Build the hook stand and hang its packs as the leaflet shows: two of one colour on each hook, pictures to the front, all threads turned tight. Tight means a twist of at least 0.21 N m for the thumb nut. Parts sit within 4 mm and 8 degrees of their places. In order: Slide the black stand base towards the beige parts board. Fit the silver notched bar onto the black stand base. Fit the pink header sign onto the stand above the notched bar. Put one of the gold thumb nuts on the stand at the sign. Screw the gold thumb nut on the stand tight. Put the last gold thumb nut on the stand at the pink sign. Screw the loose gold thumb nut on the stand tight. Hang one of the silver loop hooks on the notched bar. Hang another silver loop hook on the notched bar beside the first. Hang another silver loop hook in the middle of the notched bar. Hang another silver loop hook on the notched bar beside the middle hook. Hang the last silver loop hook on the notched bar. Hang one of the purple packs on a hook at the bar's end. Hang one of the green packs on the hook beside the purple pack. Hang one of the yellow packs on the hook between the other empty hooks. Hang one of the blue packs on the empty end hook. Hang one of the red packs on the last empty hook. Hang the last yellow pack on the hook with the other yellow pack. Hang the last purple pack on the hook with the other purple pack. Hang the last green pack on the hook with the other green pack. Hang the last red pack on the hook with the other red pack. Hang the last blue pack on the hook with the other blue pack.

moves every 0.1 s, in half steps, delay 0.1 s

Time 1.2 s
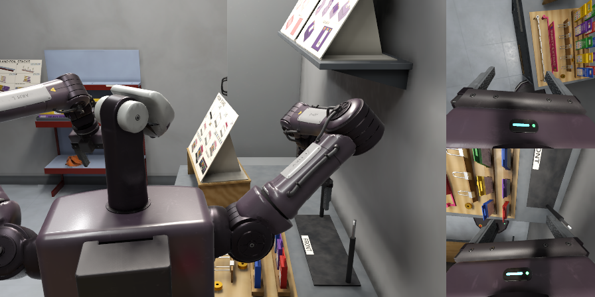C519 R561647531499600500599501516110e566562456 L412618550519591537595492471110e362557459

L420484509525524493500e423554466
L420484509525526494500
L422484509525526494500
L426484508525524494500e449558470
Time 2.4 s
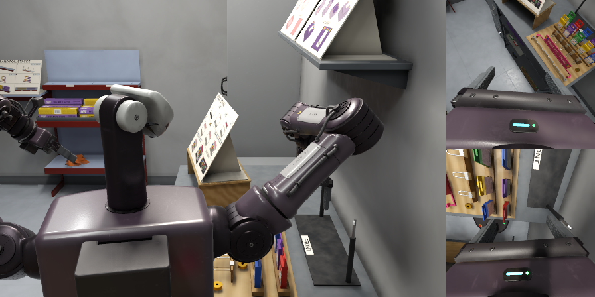C519 R561647531500600500599500516110e566562457 L382612554542572555580500440110e336579442

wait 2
L499498496
L501496494
hold
L499498496
hold
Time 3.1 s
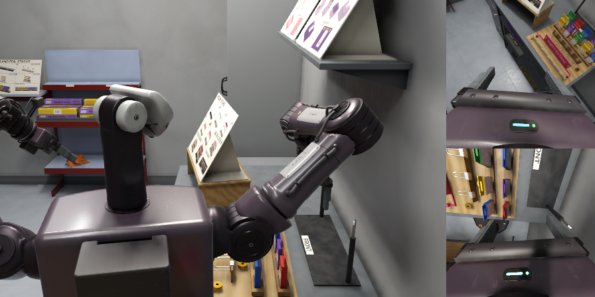C519 R561647531500600500599500516110e566561457 L383612554542572555580500440110e336579442

R500500498500500500460
R505502495499494496460
R513506493500484492460
R523512491499468484500
R532518489494452475460
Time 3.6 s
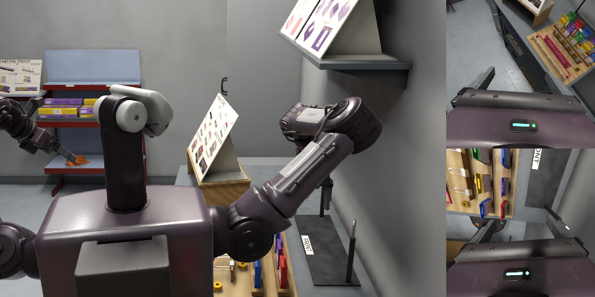C519 R562647531502600499598498519110e566561457 L382612554542572555580500440110e336579442

R540522487491442469460e484490520
R543522489487438466461e488496521
R545522488482436465500e491502526
R545522488478438466500e490502531
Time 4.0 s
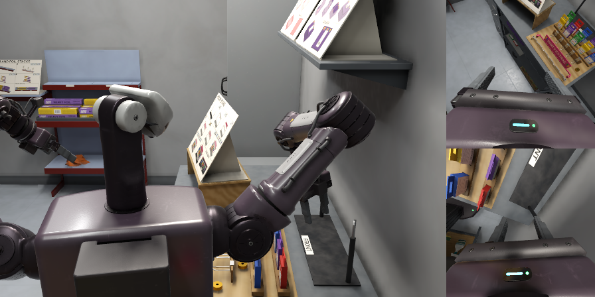C519 R571653529525597499578481560050e562559460 L382612554542572555580500440110e336579442

R542524487474440467500e487502536
R545524488470440466500e489506541
R541522489466444466500e483504547
R539522490467450468500e478504548
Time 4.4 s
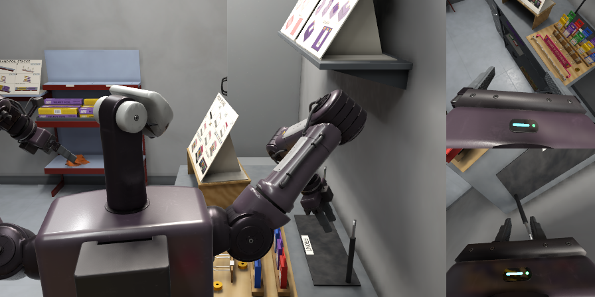C519 R581658527550587499536481592040e560559466 L382612554542572555580500440110e336579442

R531518491472462475500e492514539
R521512491480476484500e502518528
R513506495490486492500
R505502497497494497500
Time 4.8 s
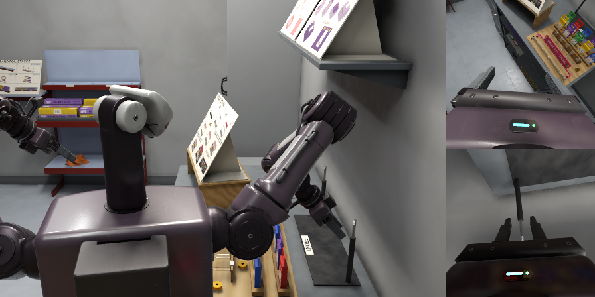C519 R587662526565576498506497600040e558562473 L382612554542572555580500440110e336579442

R501498496500500498500
hold
hold
hold
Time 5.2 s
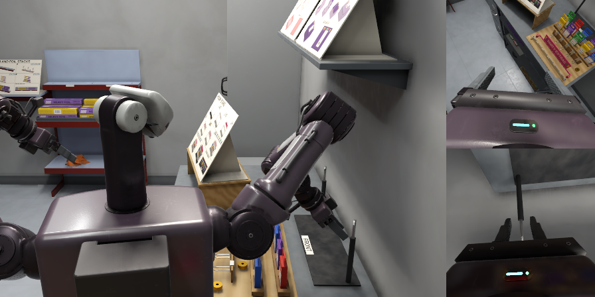C519 R588663525567574499502500600040e558562474 L382612554542572555580500440110e336579442

hold
hold
R499498496
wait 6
R512512497
R524526497
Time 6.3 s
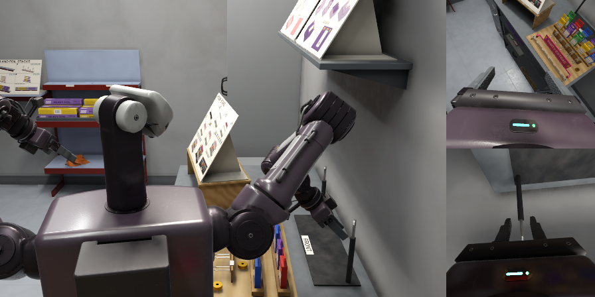C519 R588663525567574499502500600040e558562474 L382612554542572555580500440110e336579442

R534538495
R538544494
R534536495
R524526497
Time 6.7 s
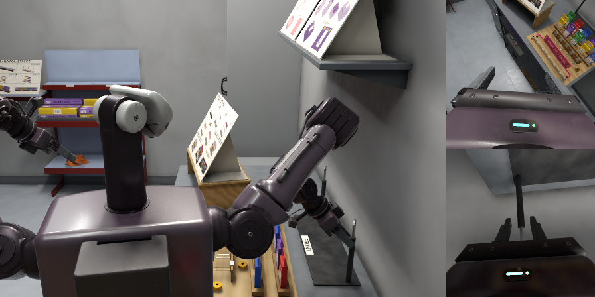C519 R595670525567574498502500600040e561566476 L382612554542572555580500440110e336579442

R512512497
hold
hold
R500498498500500502460
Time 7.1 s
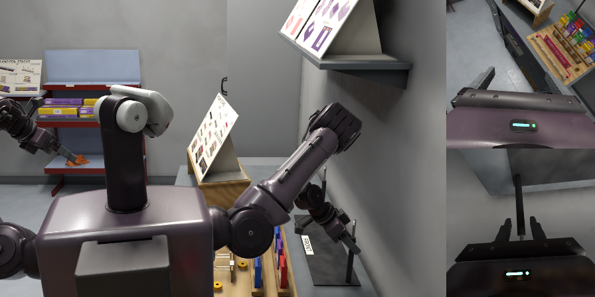C519 R598674525567574498502500600040e563568477 L382612554542572555580500440110e336579442

hold
R500498498500500500500
R500498498
hold
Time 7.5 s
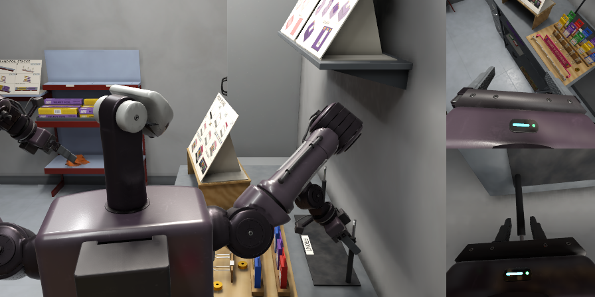C519 R598674525567575498502500600035e563568476 L382612554542572555580500440110e336579442

hold
hold
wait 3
R491498496
R482498494
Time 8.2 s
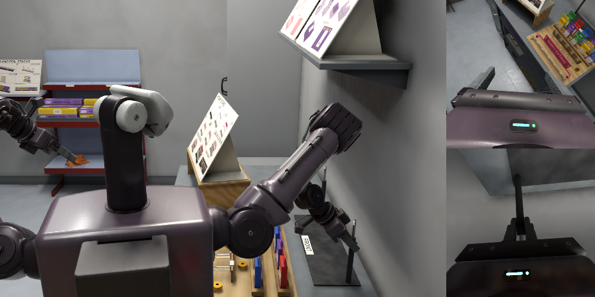C519 R598674525567574498502500600016e563568477 L382612554542572555580500440110e336579442

R474498493
R465498491 L493500495502500500500
R461498492 L491500496
R459498490
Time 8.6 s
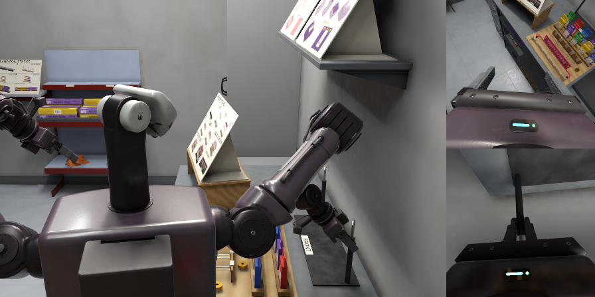C519 R597674525567574498503500600016e562568477 L384612554542572555580500440110e336579442

R466498493
R470498494
R472498496
R474498495
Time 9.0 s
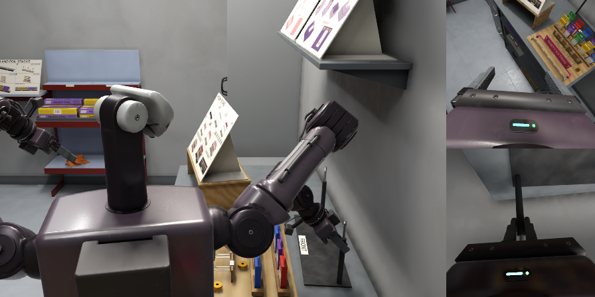C519 R590674524567574498502500600016e561568479 L382612554542572556580500440110e335579442

R476498495
hold
hold
hold
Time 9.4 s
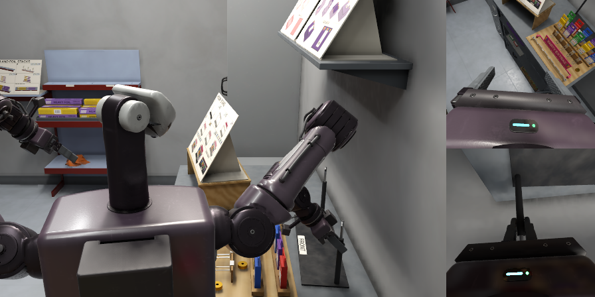C519 R589674523567574498502500600016e560568479 L383612554542572556580500440110e336579442

R497496497500500500500
hold
hold
hold
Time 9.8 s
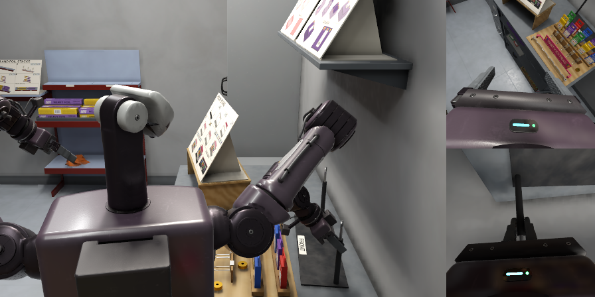C519 R588674523567574498502500600016e560568479 L382612554542572556580500440110e335579442

R499498496
hold
hold
hold
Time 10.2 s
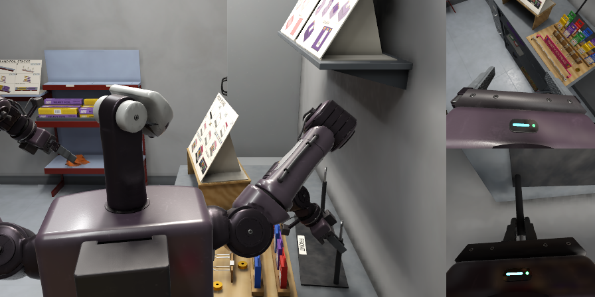C519 R588674523567574498502500600016e561568479 L382612554542572556580500440110e336579442

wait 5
R499498496500500500518
hold
hold
hold
R502498498
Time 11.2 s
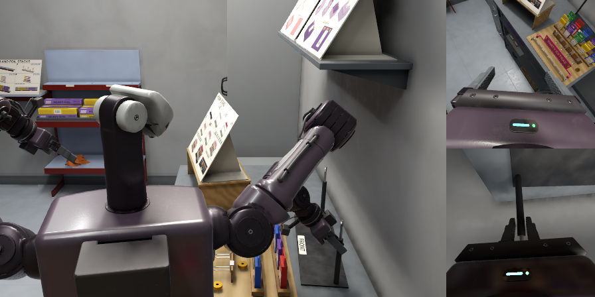C519 R588674523567574498502500600030e561568479 L382612554542572556580500440110e336579442

hold
R492492500
R473478500
R461466498502502502506
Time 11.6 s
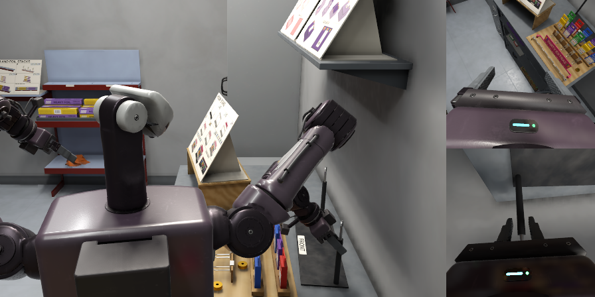C519 R587673523567574498502500600034e560568479 L382612554542572556580500440110e336579442

R458458495505506503500
R463454479512516508500
R469452451526532515500e504462432
R484456426533544519500e511462401
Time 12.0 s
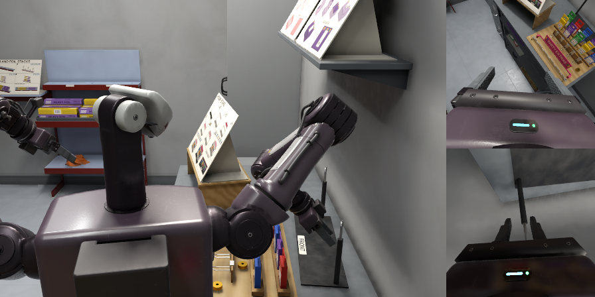C519 R578664520563577498512493599040e559563475 L382612554542572556580500440110e336579442

R502468414535552521500e522478385
R514482413534556523500e527498378
R519492418532560524500e521510381
R520498420530562524500e510514385
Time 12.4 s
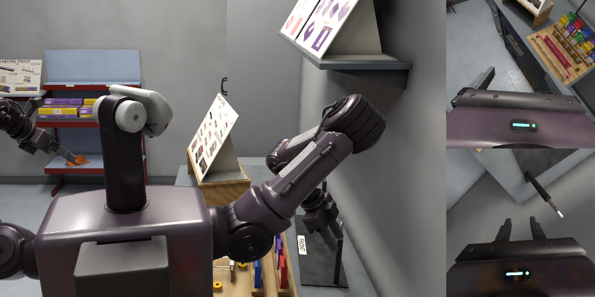C519 R579658502548588498552474582040e564558448 L382612554542572556580500440110e336579442

R517500419525560521500e497514390
R513502419520552518500e496528398
R506502433513536514500e501534420
R502502454506522507500e498520453
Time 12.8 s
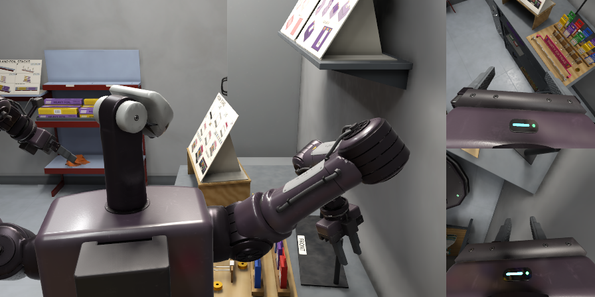C519 R583659486533594497584473548040e565562423 L382612554542572556580500440110e336579442

R502500479e499504484
R499500494500502500500
hold
hold
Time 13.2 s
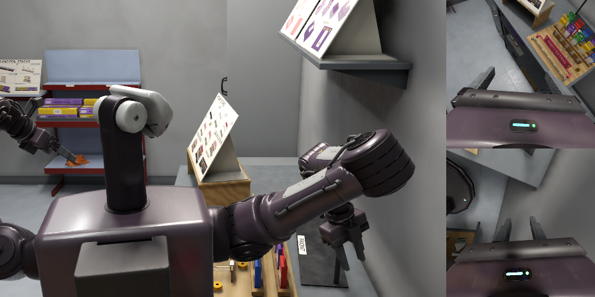C519 R583659482531595497587473541040e564565416 L382612554542572556580500440110e336579442

R502496498 L501496494
R502488498e501490504 L501488496e500490502
R500476498e503476503 L500474498e501474504
R500462498e503462503 L500462498e501462504
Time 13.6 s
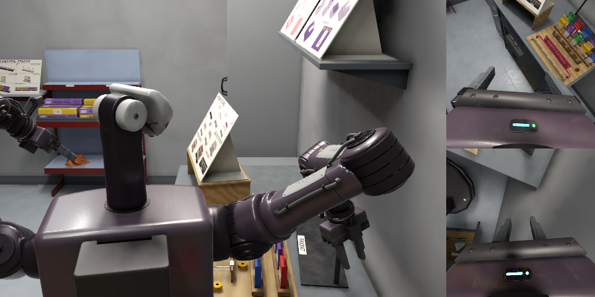C519 R583657482531595497587473542040e564564416 L382610554542572556580500440110e336578442

R500452498e500456502 L499452496e503454503
R500446498e498456500 L499446496e505452503
R499452496e498458502 L500452498e503456503
R499458496e501458504 L500458498e501460504
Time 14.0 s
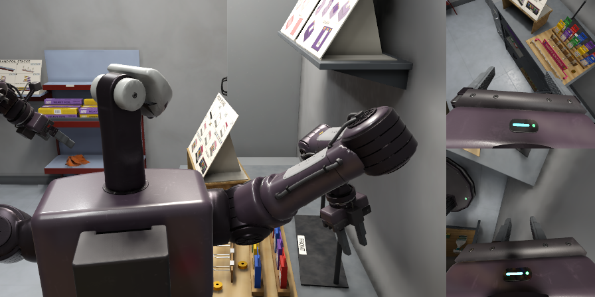C519 R583648482531595497587473542040e564555415 L382601554542572556580500440110e336569442

R500460498e503458503 L500458498e501458504
R500456498e503458503 L500456498e503456503
R502456498e501458504 L502456498e503456503
R502460498e501460504 L501458496e500460502
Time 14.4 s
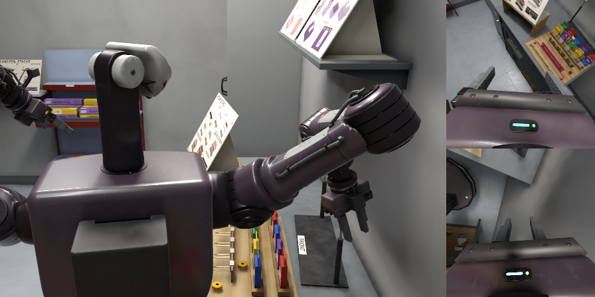C519 R583637482531595497587473542040e564546415 L382590554542572556580500440110e336560442

R500462498e503462505 L499460496e500462502
R500462498e503462505 L499462496e501462504
R500468498e506462507 L500470498e498464502
R499482496e508472507 L500482498e498474502
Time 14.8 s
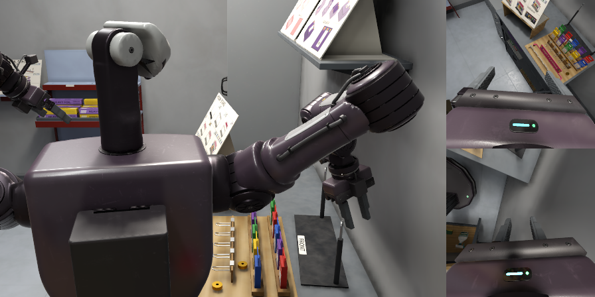C519 R583629482531595497587473542040e564537415 L382582554542572556580500440110e336551442

hold
R500500498
hold
hold
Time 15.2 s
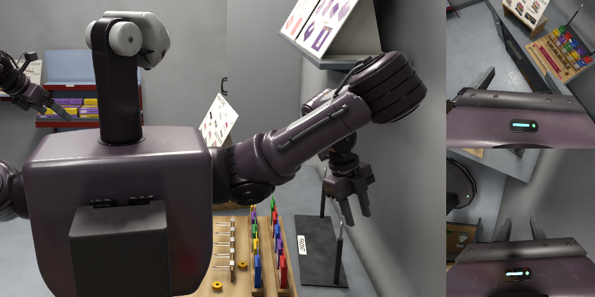C519 R583628482531595497587473542040e564534416 L382581554542572556580500440110e336548442

L499498496
B501502500
B502508500
B505517500
B508526500
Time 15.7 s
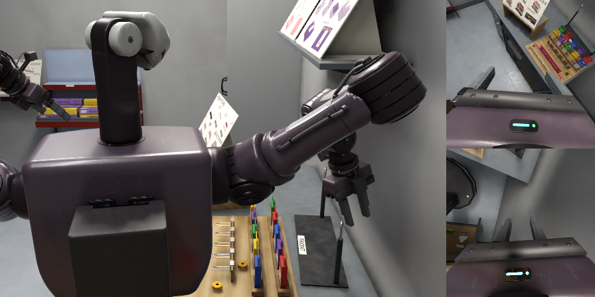C519 R582628482530595497587474542040e563534416 L382580554542572556580500440110e334548442

B511534500
B512541500
B514547500
B516552500
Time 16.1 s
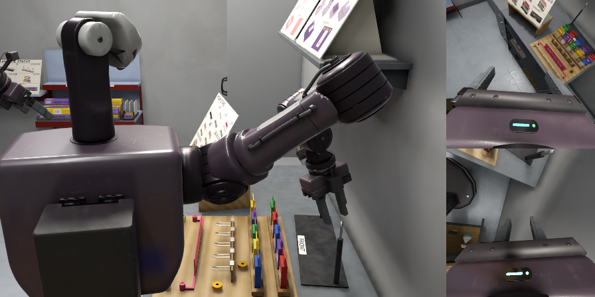C519 R567628484531595497587473542040e548534418 L366581556542572556580500440110e319548444

B518556499
B518559499
B518561500
B519562500
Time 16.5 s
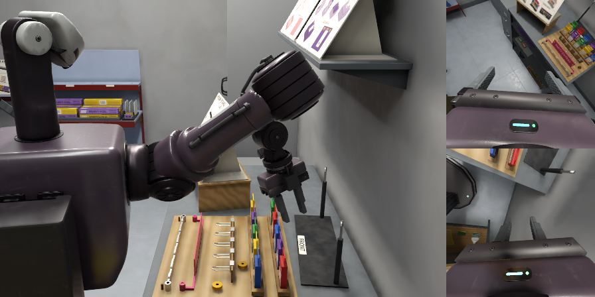C519 R542628487531595496587474541040e523534421 L341581560542572556580500440110e294548448

B519561500
B518559500
B517556500
B516551499
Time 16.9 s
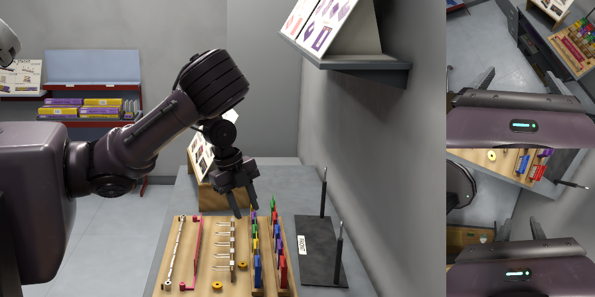C519 R513628491531595496587473542040e495534425 L312581564542572556580500440110e266548452

B514546499
B512539500
B510532500
B507524500
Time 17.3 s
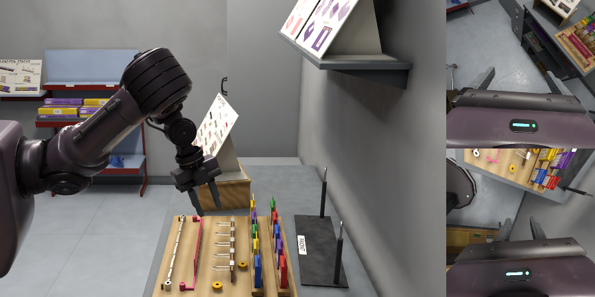C519 R491627494531595496587473541040e473534428 L291581567542572556580500440110e245548455

B505515500
B502507500
B502501499
B504500498
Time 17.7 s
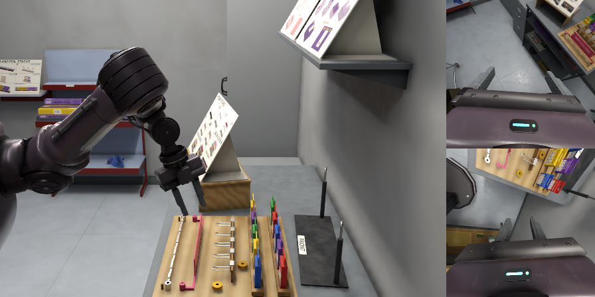C519 R483627495531595496587473541040e465534429 L283581568542572556580500440110e237548456

B509500497
B513501495
B517502493
B521502492
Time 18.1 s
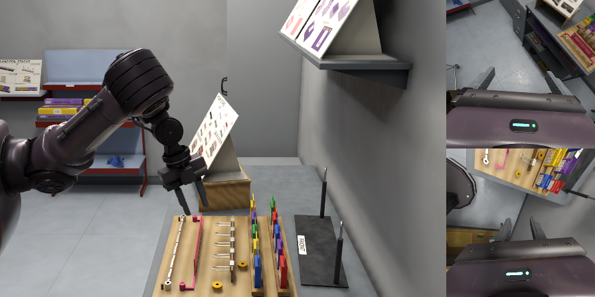C519 R485628497530595496588474541040e465534432 L285580572542572555579501439110e237548461

B524502491
B527502489
B531502487
B535502486
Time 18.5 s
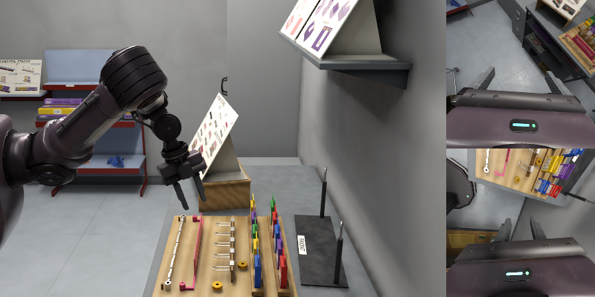C519 R483628504531595495589473538040e463534439 L286581584544572554577500437110e235548475

B538503486
B540503485
B543503483
B546503482
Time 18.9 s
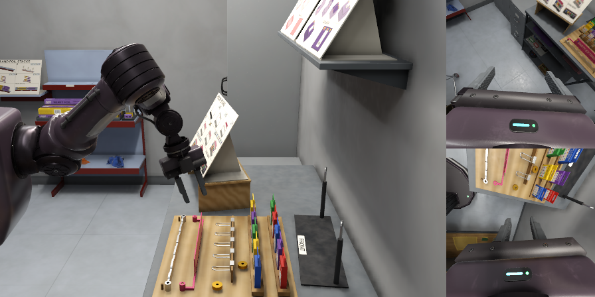C519 R483628515530595494590473534040e459534451 L290581604546572552574500433110e234548497

B548503481
B550503480
B551504479
B553504479
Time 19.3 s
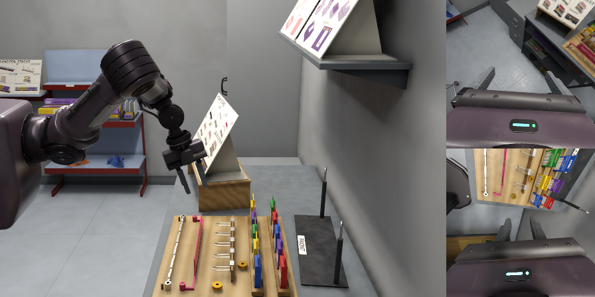C519 R483628526530595492592473529040e456534465 L295581625549572550571500430110e233548525

B555504479
B556503478
B557503478
B557504478
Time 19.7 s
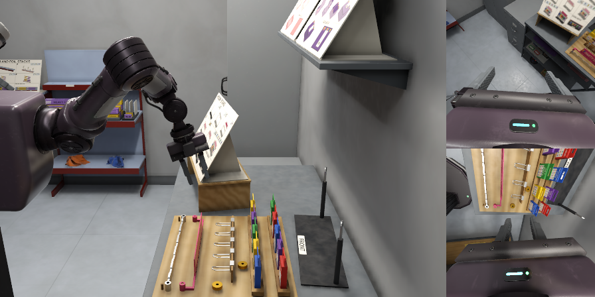C519 R484628543529595490594473522040e453534483 L304581656553572546565500424110e235548557

B558504477
B557504477
B557504477
B556503478
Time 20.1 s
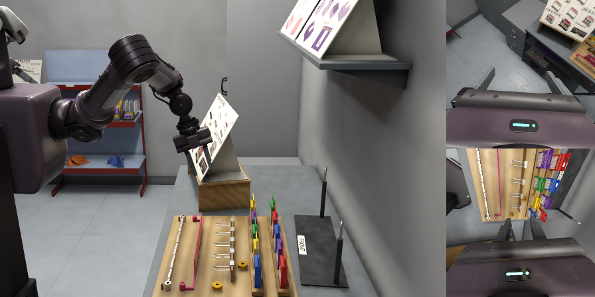C519 R487628559529595488595473516040e451534501 L314581684556572542560500420110e239548590

B556503478
B555504479
B554504479
B551503480
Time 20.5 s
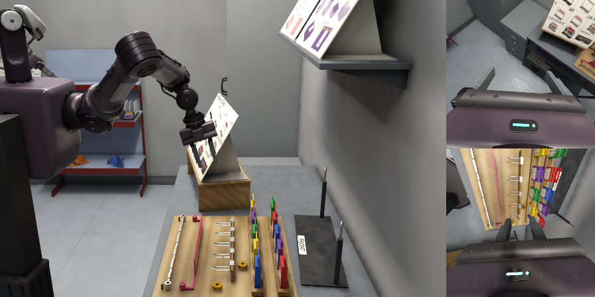C519 R490628575528595486596473509040e450534519 L327581711558572538554500416110e245548622

B549503480
B548503481
B545503482
B543503483
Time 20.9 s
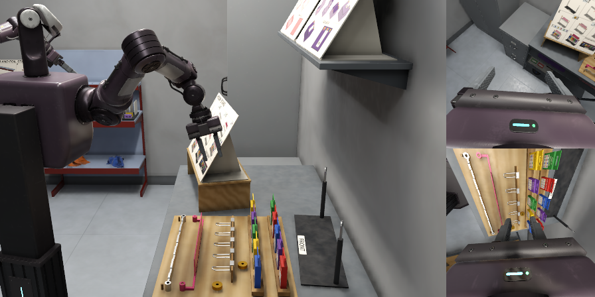C519 R494628588527595485596473503040e451534535 L339581735561572534549500413110e252548651

B540503484
B537503486
B534503487
B530502488
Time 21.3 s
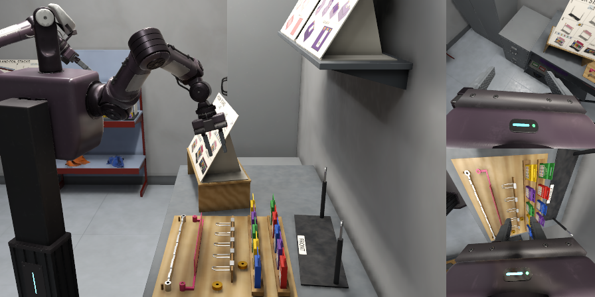C519 R498628600526595483596473499040e452534548 L351581753562572531545500411110e259548673

B527502489
B523502491
B520501492
B516501494
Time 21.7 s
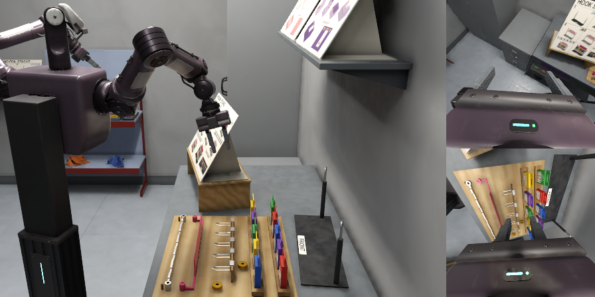C519 R501628607525595482596473495040e453534557 L359581765563572529542500409110e264548689

L499498496 B512501495
B508501497
B504500498
hold
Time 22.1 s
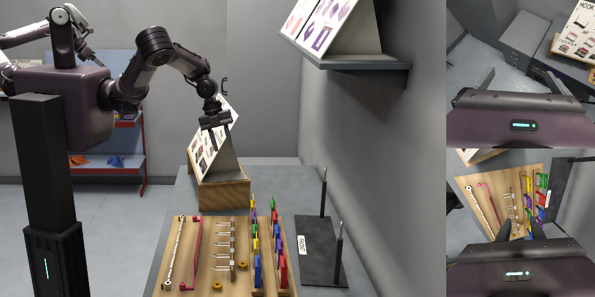C519 R503628610525595482596473494040e454534561 L363581771564572528540500409110e267548696

hold
hold
hold
hold
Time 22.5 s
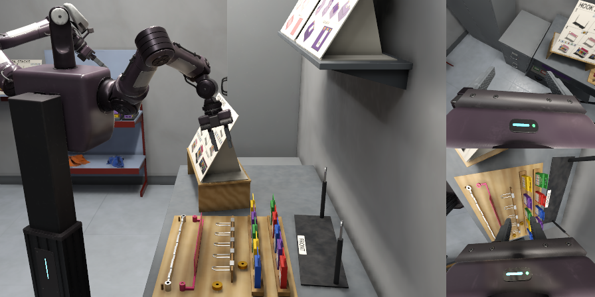C519 R503628609525595482596473494040e454534561 L363580770564572528540500408110e268548696

hold
hold
hold
hold
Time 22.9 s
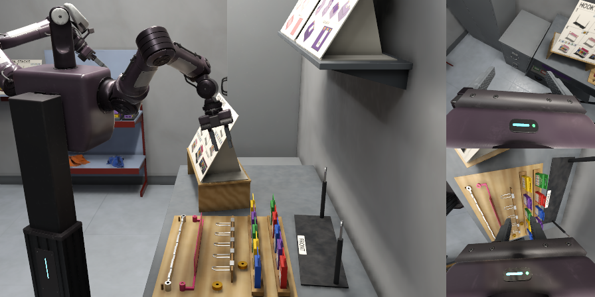C519 R503628610525595482596473494040e454534561 L363581771564572528540500408110e268548696

hold
hold
hold
hold
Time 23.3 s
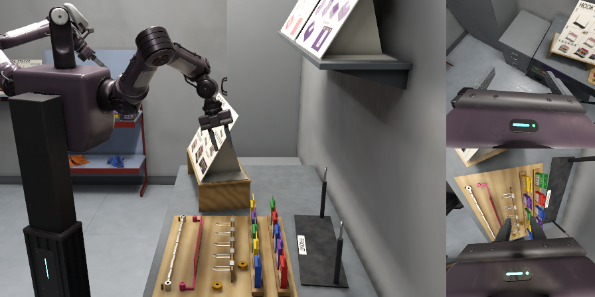C519 R503628610525595482596473494040e454534561 L363581771564572528540500408110e268548696

hold
R515506501502506498500
R536514505505514493500
R561524509509526486500
